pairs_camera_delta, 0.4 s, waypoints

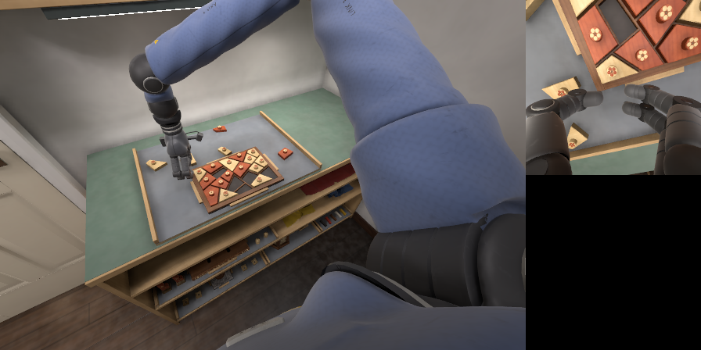R -283 -20 768, 0 68 73, 15 72 -67, 29, tips 0 -27 158, 15 25 160, -15 25 160. Base. Camera 1433, 0 -69 -73

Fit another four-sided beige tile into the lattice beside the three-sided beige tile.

position x=-156 y=-44 z=+46 rotation rx=+0.2 ry=-10.5 rz=-11.4 grip=-1 thumb thumb_x=+0 thumb_y=+0 thumb_z=+0 index index_x=+0 index_y=+0 index_z=+0 middle middle_x=+0 middle_y=+1 middle_z=+0 | base forward=+0 left=+0 turn_left=-0.1
